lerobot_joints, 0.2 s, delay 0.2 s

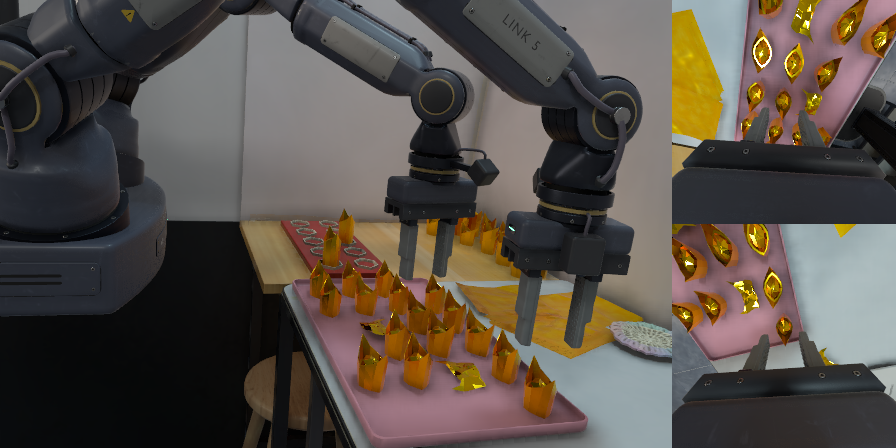R joints 20 50 4 69 -26 58 -84, 568 -379 90, -1 0 -100, 98 -18 -1, 42. L joints -48 79 -23 51 8 64 137, 513 -175 91, 0 0 -100, -98 -18 0, 42. Torso joints 510. Base. Camera 201 -862 322, 26 94 -24, 97 -25 8
{"right_j1.pos": 19.8, "right_j2.pos": 49.7, "right_j3.pos": 3.7, "right_j4.pos": 68.7, "right_j5.pos": -25.9, "right_j6.pos": 58.2, "right_j7.pos": -83.8, "right_grip.pos": 38, "left_j1.pos": -47.9, "left_j2.pos": 79.0, "left_j3.pos": -23.0, "left_j4.pos": 51.3, "left_j5.pos": 8.0, "left_j6.pos": 64.3, "left_j7.pos": 136.9, "left_grip.pos": 38, "t1.pos": 509.8, "forward.pos": 0.0, "left.pos": 0.0, "turn_left.pos": 0.0}

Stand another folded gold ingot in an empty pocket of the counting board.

{"right_j1.pos": 21.0, "right_j2.pos": 54.0, "right_j3.pos": 2.9, "right_j4.pos": 68.7, "right_j5.pos": -26.5, "right_j6.pos": 53.3, "right_j7.pos": -82.7, "right_grip.pos": 38, "left_j1.pos": -46.5, "left_j2.pos": 83.7, "left_j3.pos": -22.8, "left_j4.pos": 50.1, "left_j5.pos": 8.5, "left_j6.pos": 60.7, "left_j7.pos": 137.4, "left_grip.pos": 38, "t1.pos": 509.8, "forward.pos": -0.1, "left.pos": 0.0, "turn_left.pos": 0.0}
